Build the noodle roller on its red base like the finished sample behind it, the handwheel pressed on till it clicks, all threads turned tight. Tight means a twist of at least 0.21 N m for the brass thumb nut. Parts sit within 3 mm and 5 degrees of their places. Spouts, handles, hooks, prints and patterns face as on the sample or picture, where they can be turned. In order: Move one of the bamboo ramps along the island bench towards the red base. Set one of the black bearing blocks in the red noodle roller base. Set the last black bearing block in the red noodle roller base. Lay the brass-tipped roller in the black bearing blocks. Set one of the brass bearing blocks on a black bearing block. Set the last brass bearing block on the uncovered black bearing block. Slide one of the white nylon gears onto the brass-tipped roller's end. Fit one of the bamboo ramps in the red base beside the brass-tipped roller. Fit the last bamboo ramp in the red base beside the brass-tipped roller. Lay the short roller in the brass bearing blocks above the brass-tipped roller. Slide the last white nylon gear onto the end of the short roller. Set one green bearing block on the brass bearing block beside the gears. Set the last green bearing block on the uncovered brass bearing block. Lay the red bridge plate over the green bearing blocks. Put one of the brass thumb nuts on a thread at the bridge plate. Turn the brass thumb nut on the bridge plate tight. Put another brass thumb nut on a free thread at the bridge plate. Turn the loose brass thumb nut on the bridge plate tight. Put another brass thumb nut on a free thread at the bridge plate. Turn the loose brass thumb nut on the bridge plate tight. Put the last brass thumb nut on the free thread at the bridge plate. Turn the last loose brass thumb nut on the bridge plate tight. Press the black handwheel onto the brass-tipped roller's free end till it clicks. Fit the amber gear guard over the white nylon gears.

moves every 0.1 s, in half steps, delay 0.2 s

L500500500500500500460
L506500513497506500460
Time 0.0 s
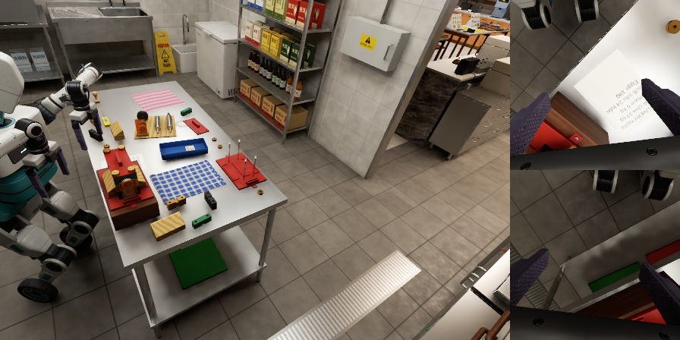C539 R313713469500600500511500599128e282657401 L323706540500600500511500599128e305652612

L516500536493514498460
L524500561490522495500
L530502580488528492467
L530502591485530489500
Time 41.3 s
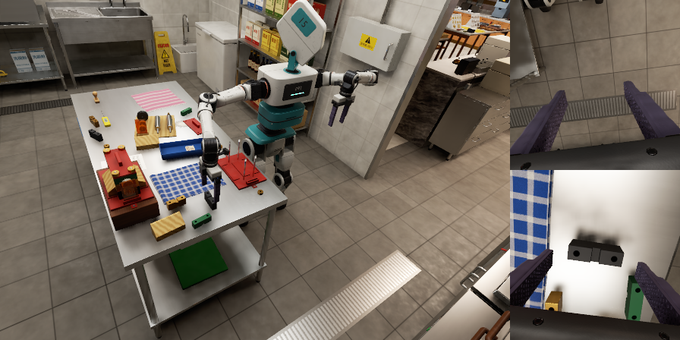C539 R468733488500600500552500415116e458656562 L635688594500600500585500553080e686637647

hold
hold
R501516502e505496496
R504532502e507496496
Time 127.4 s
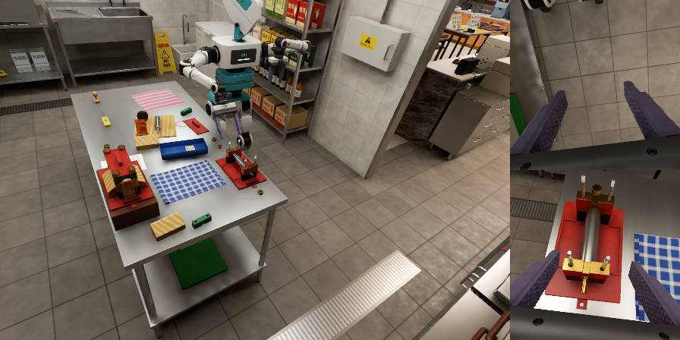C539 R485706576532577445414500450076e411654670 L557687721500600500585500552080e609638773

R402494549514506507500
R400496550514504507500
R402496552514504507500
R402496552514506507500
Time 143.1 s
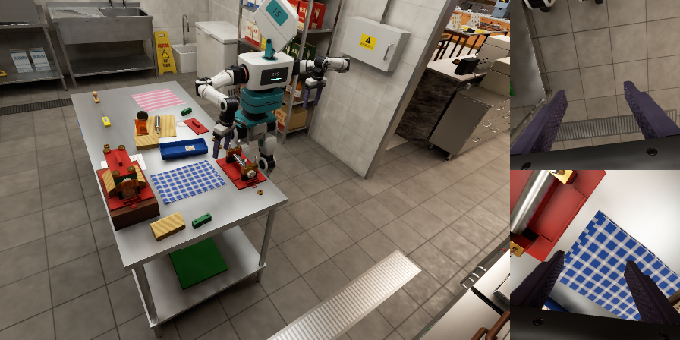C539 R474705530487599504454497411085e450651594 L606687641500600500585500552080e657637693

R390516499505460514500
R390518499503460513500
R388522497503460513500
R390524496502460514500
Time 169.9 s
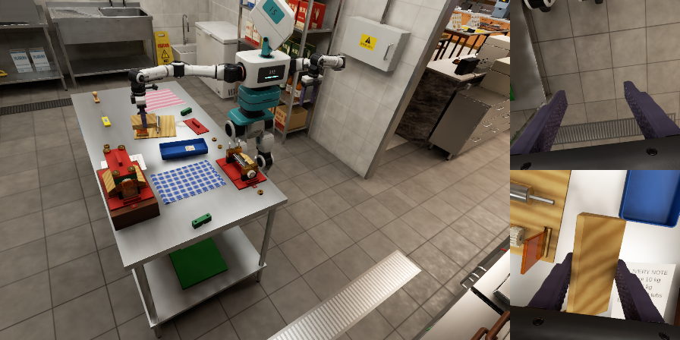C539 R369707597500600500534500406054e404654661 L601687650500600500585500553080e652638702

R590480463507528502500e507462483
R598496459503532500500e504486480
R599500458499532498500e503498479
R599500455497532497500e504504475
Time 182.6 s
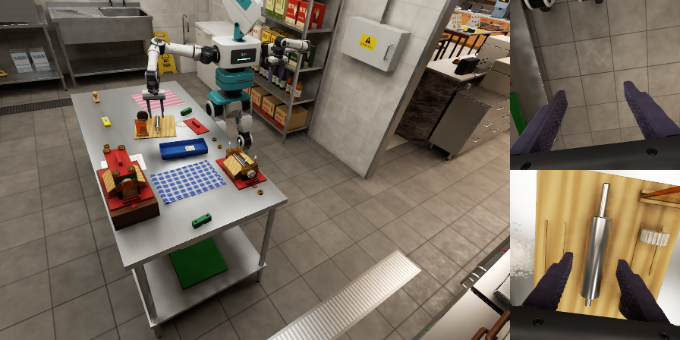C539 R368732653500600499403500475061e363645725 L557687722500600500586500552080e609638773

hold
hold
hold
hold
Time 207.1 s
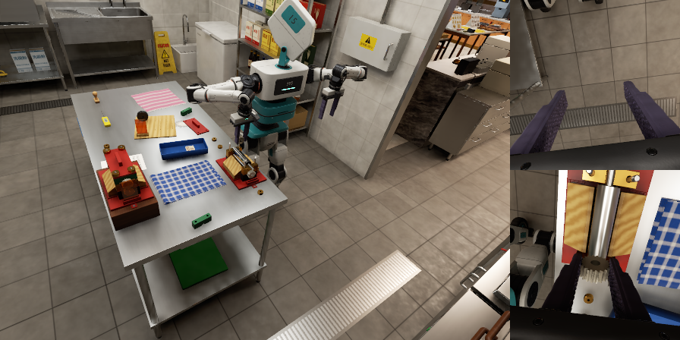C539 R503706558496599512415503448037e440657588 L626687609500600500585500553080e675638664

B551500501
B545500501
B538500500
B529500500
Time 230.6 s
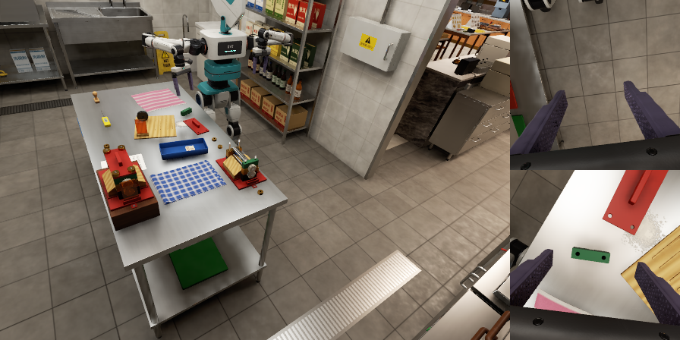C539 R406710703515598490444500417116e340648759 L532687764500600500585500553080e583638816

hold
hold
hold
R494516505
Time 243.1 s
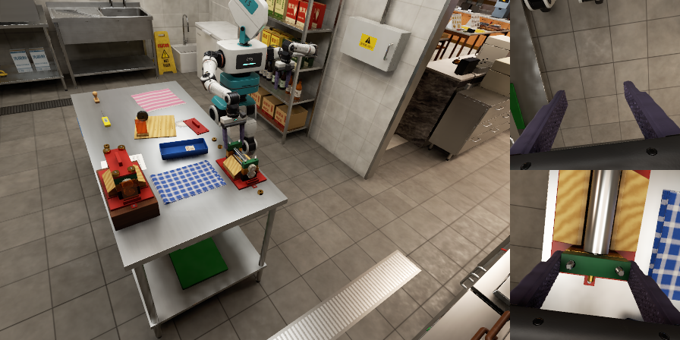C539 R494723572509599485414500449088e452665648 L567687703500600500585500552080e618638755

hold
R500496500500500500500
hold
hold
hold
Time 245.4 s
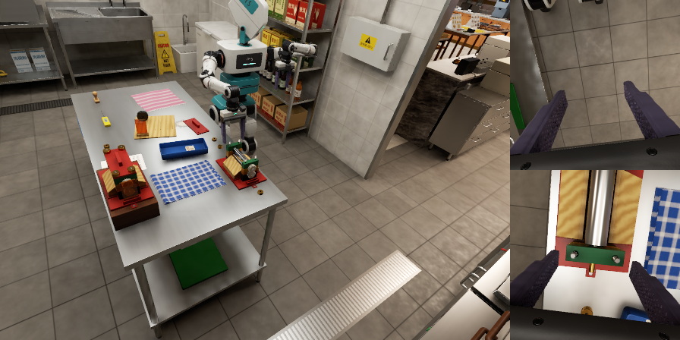C539 R491710575507599486411500455108e447660647 L567687703500600500585500552080e618638755

R425494582513546502500
R428500585513546502500
R429506586513544502500e408504528
R429512586513542499500
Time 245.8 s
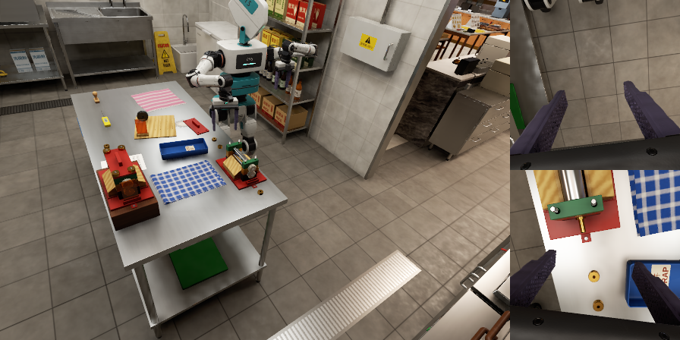C539 R475706592502600491401500487108e426664650 L567687703500600500585500552080e618638755

R432518586513540499500
R434522585513540499500
R436528585511538498500
R439532585513538497500
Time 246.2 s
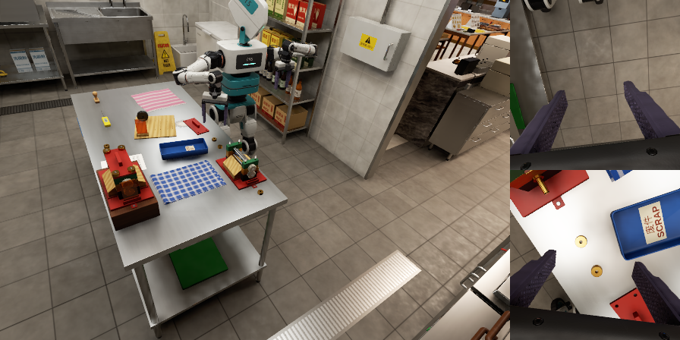C539 R460710611500600498402500518108e406664659 L567687703500600500585500552080e618638755

R441534584512536495500
R442538583510536496500
R444540584510534496500
R447542582509532495500
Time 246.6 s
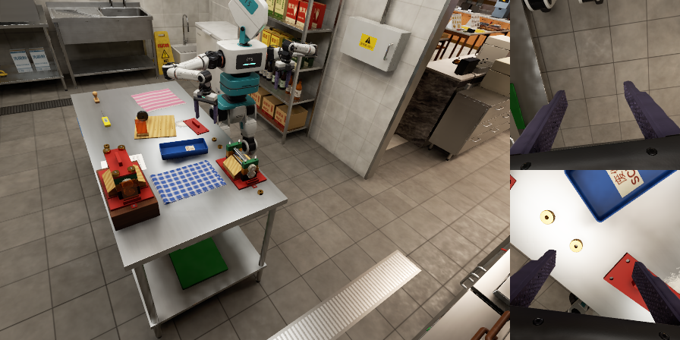C539 R447717629503600505411501545108e388662674 L567687703500600500585500552080e618638755

R449544582509532495500
R451546583509532495500
R452548582506532495500
R457546578506530495500
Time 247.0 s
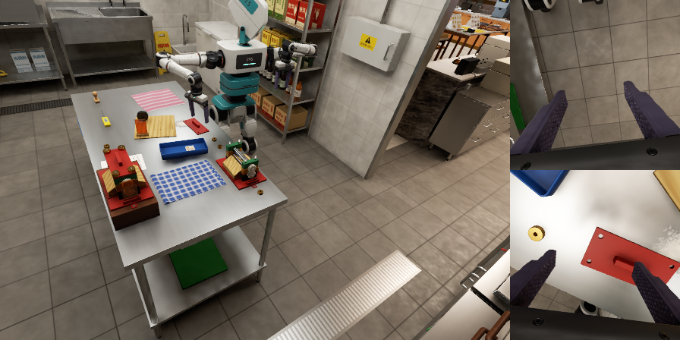C539 R435727648509599509425500566108e376651694 L567687703500600500585500552080e618638755

R466540564505524496500
R474530547503518497500
R486516526
hold
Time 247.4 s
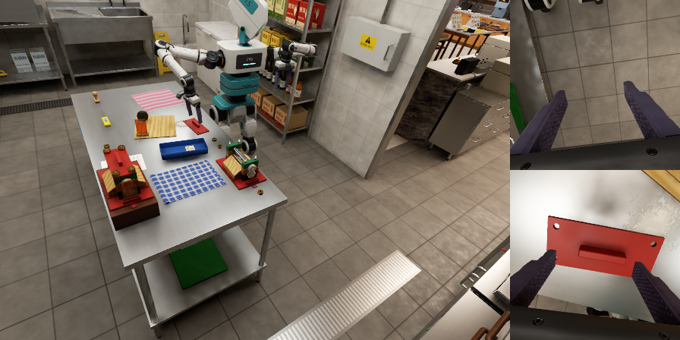C539 R427736662514599510439501579108e373642709 L567687703500600500585500552080e618638755

hold
hold
hold
R503524500
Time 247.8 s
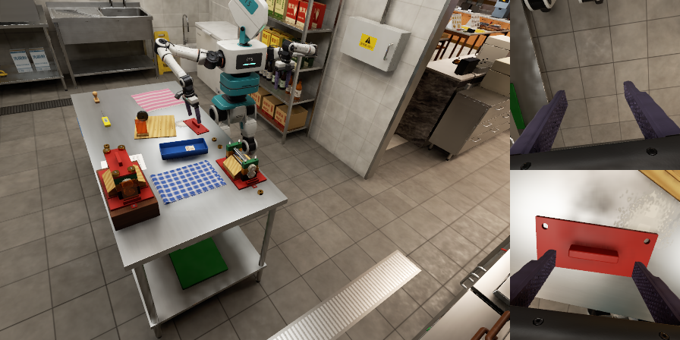C539 R427736663514599510439501579108e373641710 L567687703500600500585500552080e618638755

R504548499503500500500
R506550500
R506540500
R503522503
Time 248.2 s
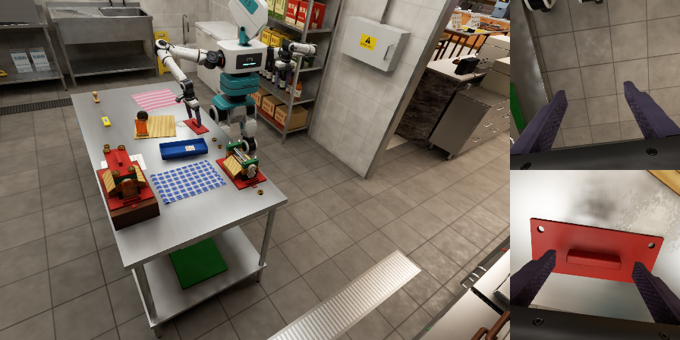C539 R428743663514598511439499579108e374642707 L567687703500600500585500552080e618638755

hold
hold
R500500500498500501460
R502500499500500500460
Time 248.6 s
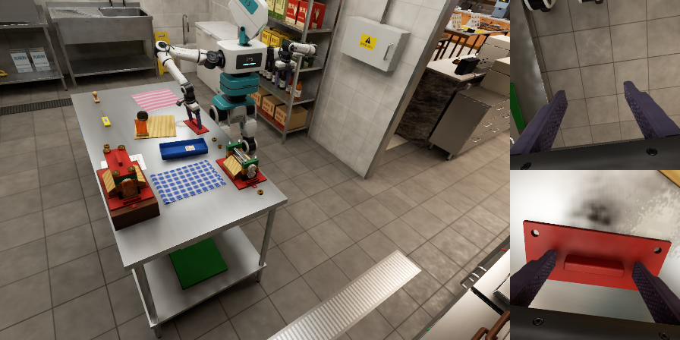C539 R428747663514598511439499579108e374644704 L567687703500600500585500552080e618638755

R500500500500500500460
R500500500
hold
R500500500500500500460
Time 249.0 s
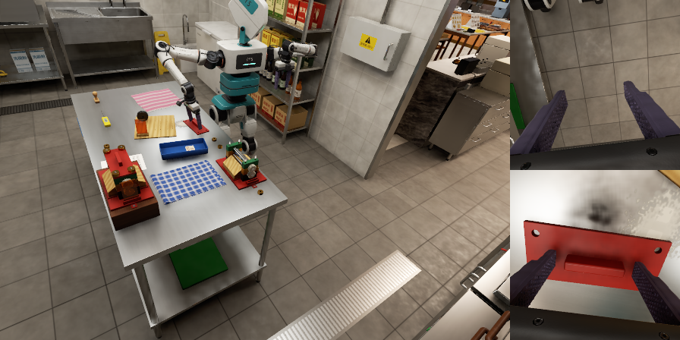C539 R428747663513598511439499579087e374644704 L567687703500600500585500552080e618638755

R500500500500500500490
R500500500500500500490
R500500500500500500490
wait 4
R502476496e495502512
R507450486
R515436463500502500500
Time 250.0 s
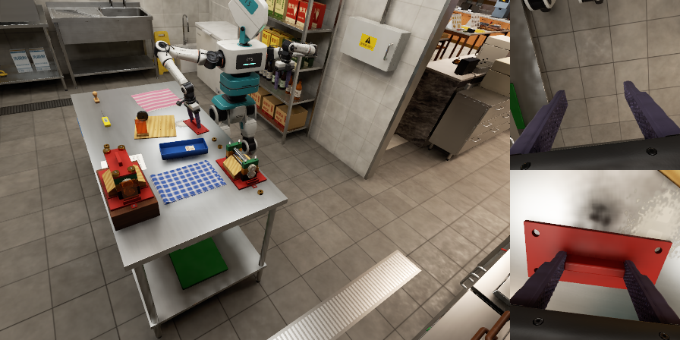C539 R428746663513598511439500579080e374644704 L567687703500600500585500552080e618638755

R525432441
R531430430499504498500
R533432428
R533436428500502500500
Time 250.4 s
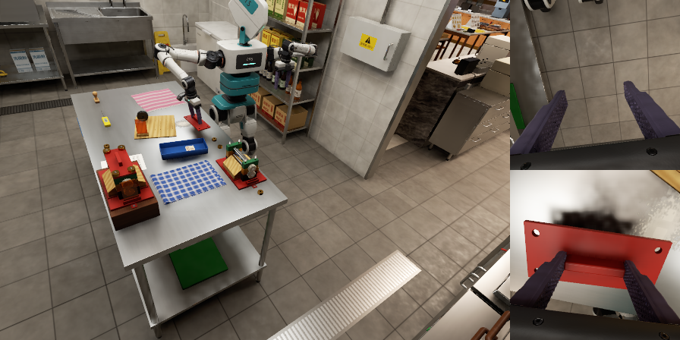C539 R433731652514598511441499580080e375648699 L567687703500600500585500552080e618638755

R535440424500502500500
R536444423499504498500
R539446423497504500500
R540450422497504500500
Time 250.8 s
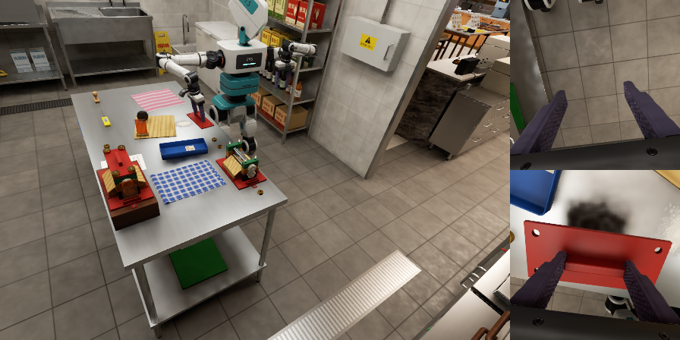C539 R440719637514598511442499581080e379654688 L567687703500600500585500552080e618638755

R543456419e563526423
R545462418498504501500e571520429
R545466415498504501500e581514431
R548476415499504498500e586504435
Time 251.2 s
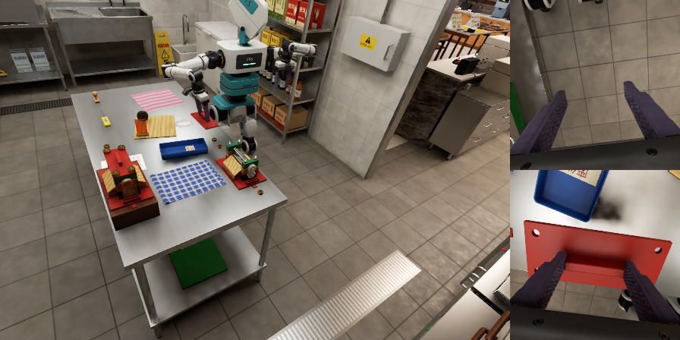C539 R450708617514599510444499583080e396663667 L567687703500600500585500552080e618638755

R551484413497504500500
R550490411496504501500
R549492414497504500500
R540496430497504500500
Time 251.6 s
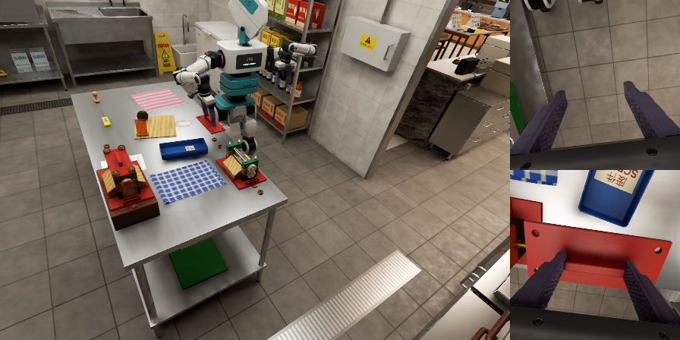C539 R461704599514598510447499585080e417663654 L567687703500600500585500552080e618638755

R529498448
R513498470496502501500
hold
R497498497
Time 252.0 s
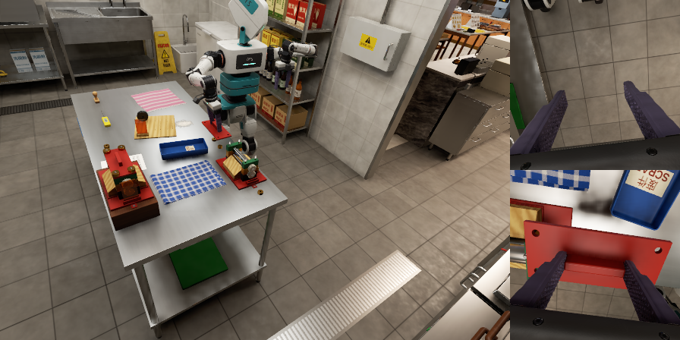C539 R468704587515598510449499586080e433658649 L567687703500600500585500552080e618638755

hold
B501500500
B510500504
B525500509
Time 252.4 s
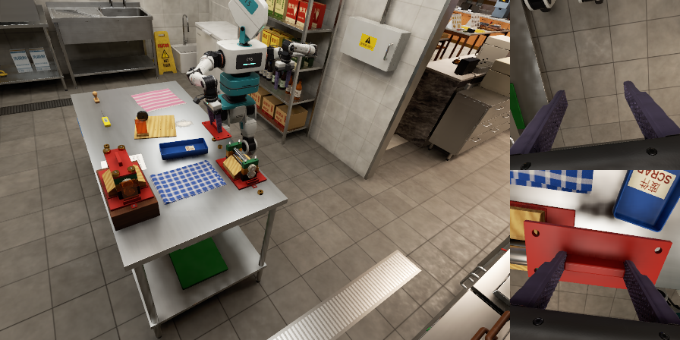C539 R468704587514599509449500586080e432658649 L567687703500600500585500552080e618638755

B537500513
B541501514
B535501512
B519500507
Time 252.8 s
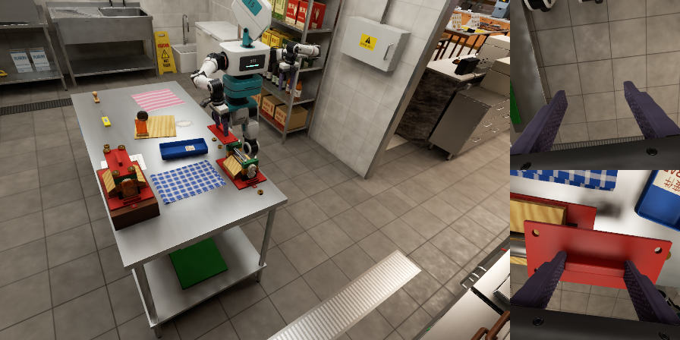C539 R479704576514599509446500584080e440659639 L575687695500600500584500554080e623638750

B510500500
B516500493
B531500488
B540499486
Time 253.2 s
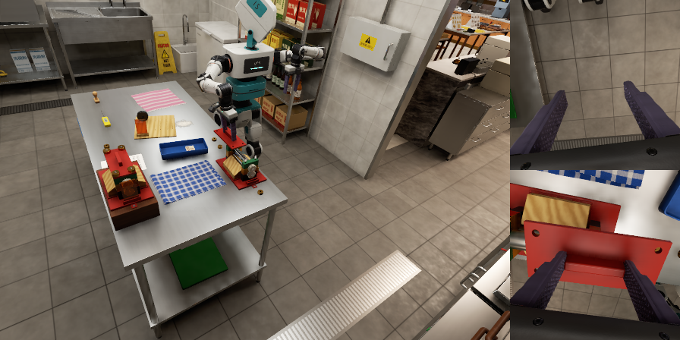C539 R486704569514599509445500584080e449658629 L581687689500600500583500556080e630638744

B539499487
B527500490
hold
hold
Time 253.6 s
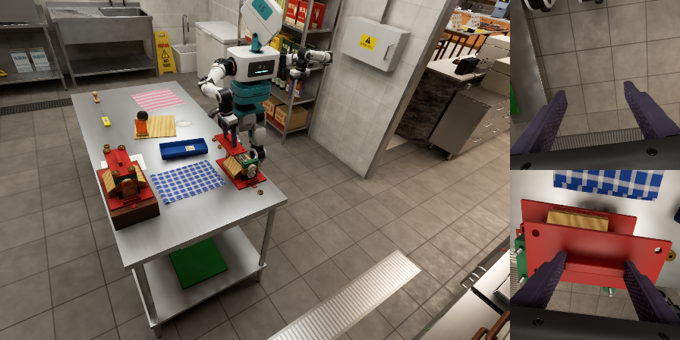C539 R488705554514599509449499586080e453658617 L588688670499600501585500552080e639638723

hold
hold
hold
hold
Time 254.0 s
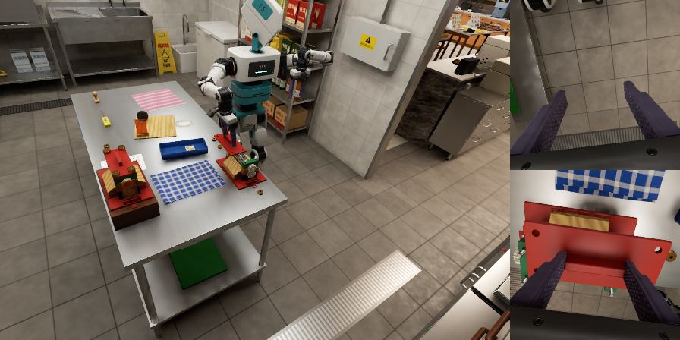C539 R488704555514599508449500586080e452658617 L587687671500600500585500552080e638638723

hold
R521496500
R543496497
R560496498
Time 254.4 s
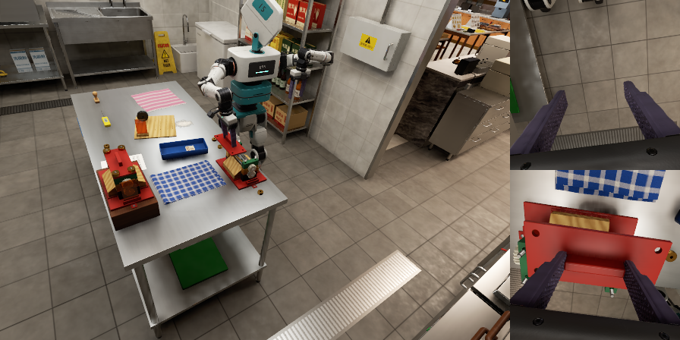C539 R489704555515599509449500586080e454658617 L587687671500600500585500552080e639638723

R565496498
R555502499
R538508498
R519508497
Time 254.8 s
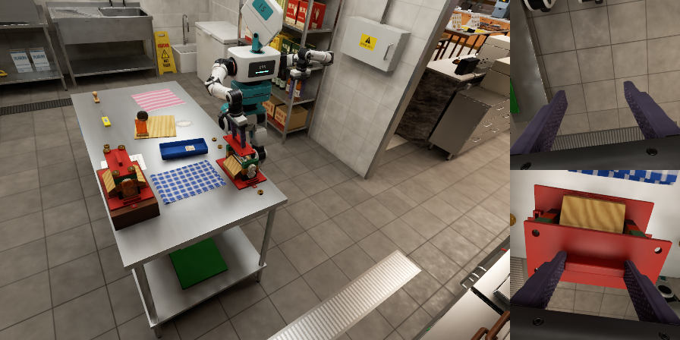C539 R502704555514599509449500586080e464657616 L587687671500600500585500552080e639638723

hold
hold
hold
hold
R501496502
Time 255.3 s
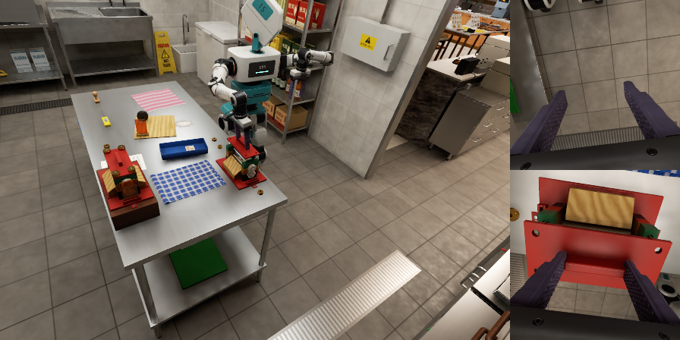C539 R505706554514599509449500586080e466657615 L587687671500600500585500552080e639638723

R500496503
R500494503
hold
hold
hold
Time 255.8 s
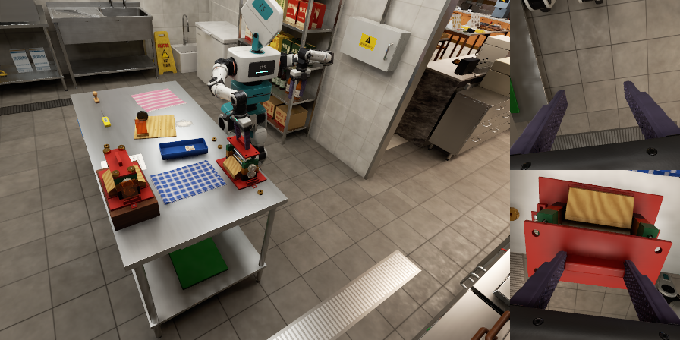C539 R505706554514599509449500586080e466657615 L587687671500600500585500552080e639638723

R500500500
R500504500
R500508500498498501500
R500508500
R500508500
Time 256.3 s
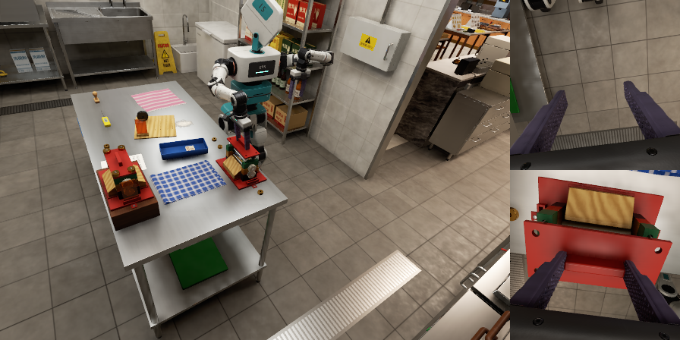C539 R505707554514599508448500586080e466658615 L587687671500600500585500552080e639638723

R501508502
R501508502
R501508502
R500512500
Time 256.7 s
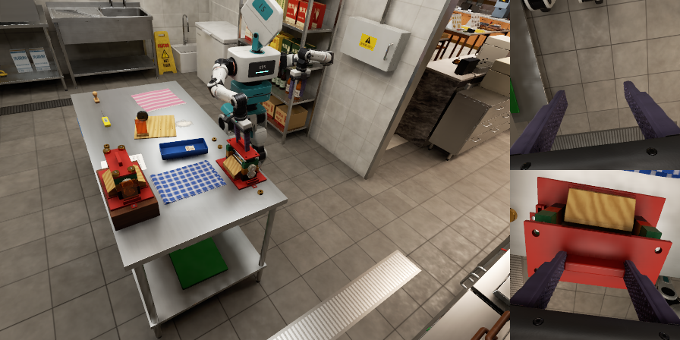C539 R505709554514599508448501585080e465659615 L587687671500600500585500552080e639638723

R498516501
R498498501501500502500
R498496501503500503500
R501496502
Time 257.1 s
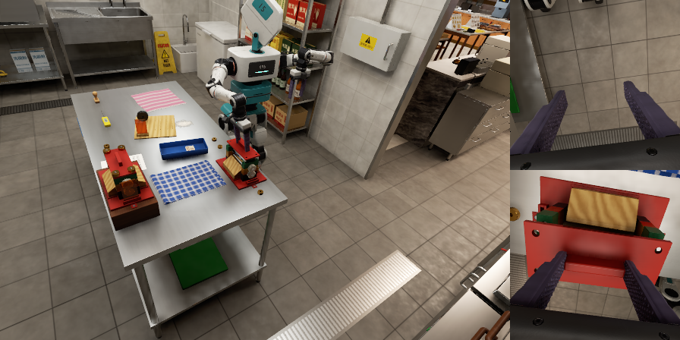C539 R505709554516599506448503585080e463660616 L587687671500600500585500552080e639638723

hold
hold
hold
R501494502503500500500
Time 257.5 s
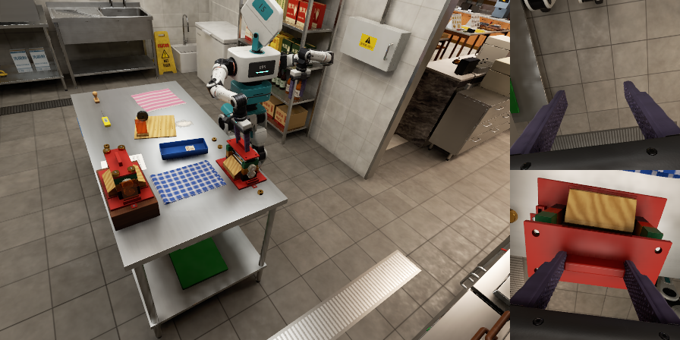C539 R505709554514599507448501586080e464659615 L587687671500600500585500552080e639638723

R500494503
R500496503
R500502503502500499500
R500508503
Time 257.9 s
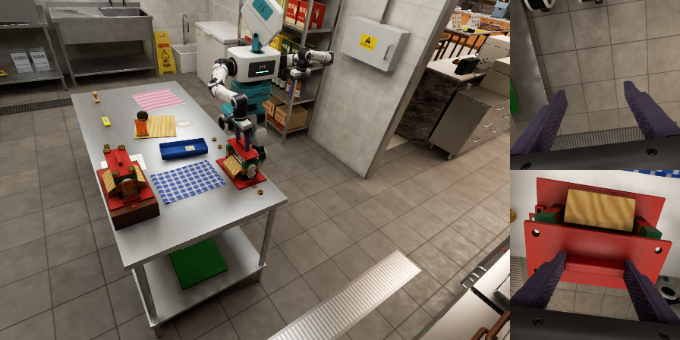C539 R505709554513599508449500586080e465659615 L587687671500600500585500552080e639638723

R501510502
R501510502
R501508502
R501508502
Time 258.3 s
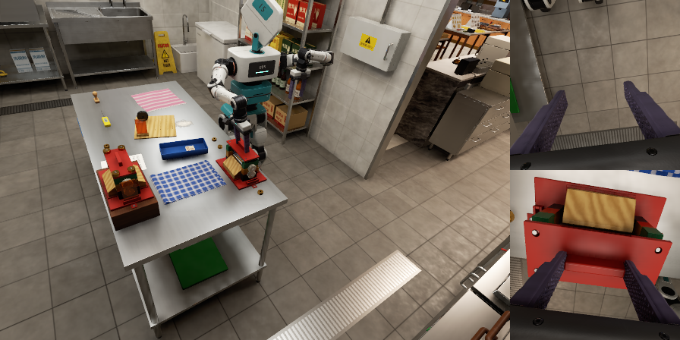C539 R505711554514599509449499586080e465660615 L587687671500600500585500552080e639638723

R501510502
R501510502
R500496500
hold
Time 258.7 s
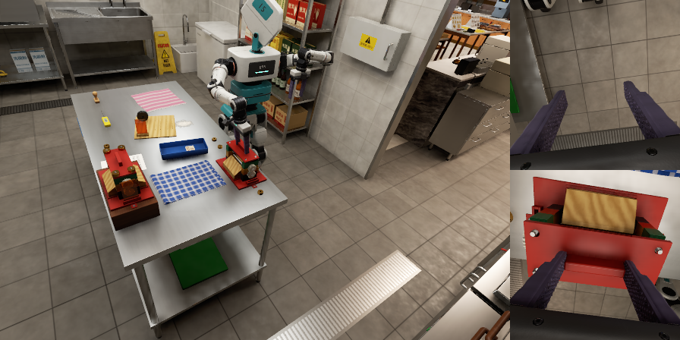C539 R505713554514599509449500586080e465661615 L587687671500600500585500552080e639638723

hold
R500498503
hold
hold
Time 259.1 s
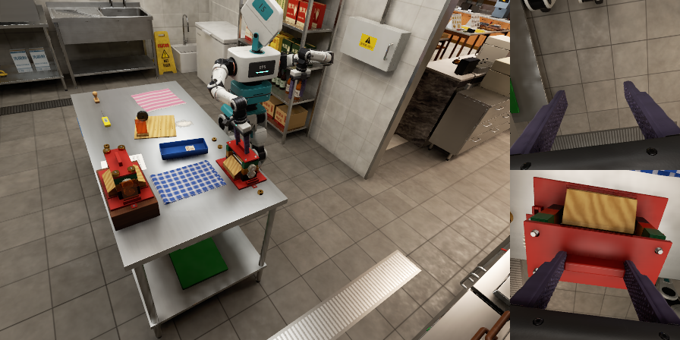C539 R505713554514599509449499586080e465660615 L587687671500600500585500552080e639638723

hold
R500496500
R497494500
R497498500
R497504500
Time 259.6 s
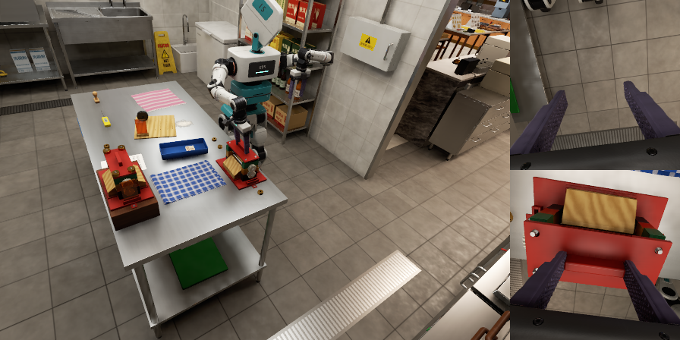C539 R505712554514599509448499586080e465660615 L587687671500600500585500552080e639638723

R500506500
R500508500500500500500
R501506502
R498504501
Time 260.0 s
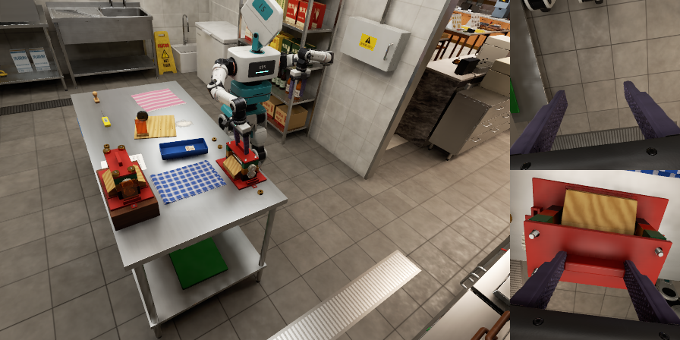C539 R505714554514599509449499586080e465661615 L587687671500600500585500552080e639638723

R500504500
hold
hold
R500498500500500500500
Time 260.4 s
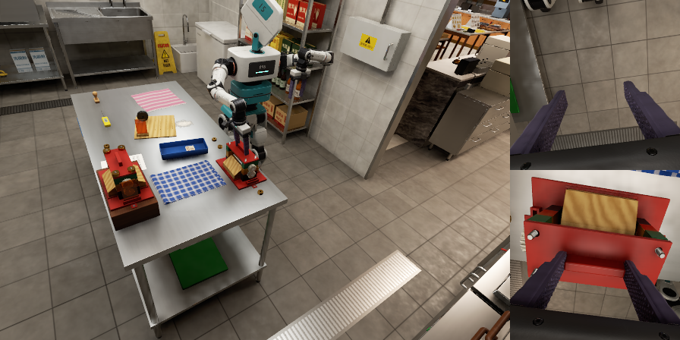C539 R505715554514599509448500586080e465662615 L587687671500600500585500552080e639638723

hold
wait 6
R500500500500500500512
hold
hold
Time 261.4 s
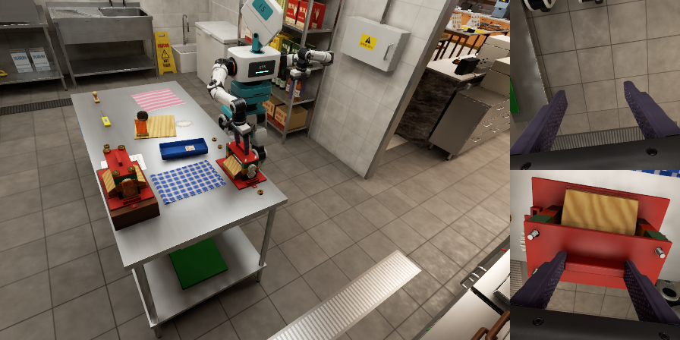C539 R505715554514599509448500586080e465662615 L587687671500600500585500552080e639638723

hold
hold
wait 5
R500476500
R497452505500496500466
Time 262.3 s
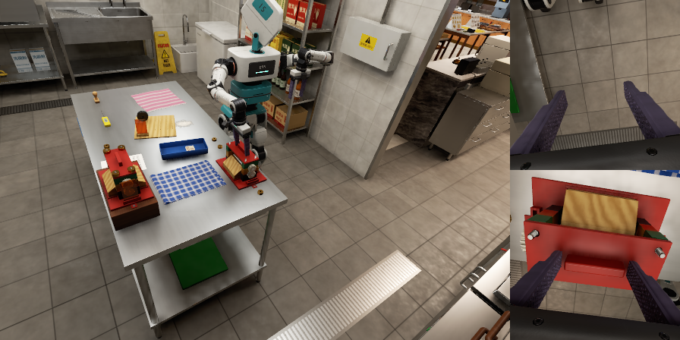C539 R505715554514599509448500586092e465662615 L587687671500600500585500552080e639638723

R485446529498476501500
R467456553498454504500
R456470565497440505500e419500510
R456484571495436504500e412488519 Le500500500
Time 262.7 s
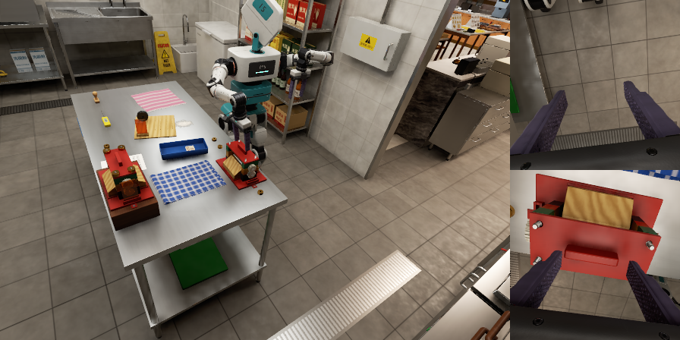C539 R502705558512599510438500578091e458659616 L587687671500600500585500552080e639638723

R456500574497436503500e414486523
R456514574498434504500e422496526
R457528572497434503500e424508529
R456540571496436501500
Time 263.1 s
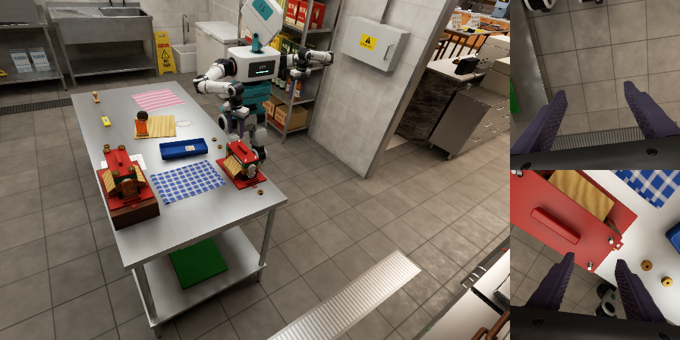C539 R492703573504600509409500541058e439658621 L587688671500600500585500552080e638639723

R457556570497436500500
R459568568497438500500
R462576563497442500500
R465582557496444498500
